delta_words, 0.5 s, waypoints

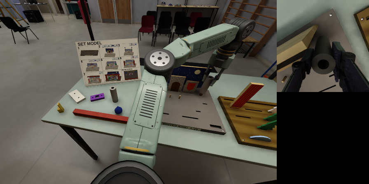R 384 351 466, 0 100 0, 75 0 -66, 32. Base. Camera 468, 0 69 73, 100 0 0

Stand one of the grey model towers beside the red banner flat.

R down 11 close 31 B500500500
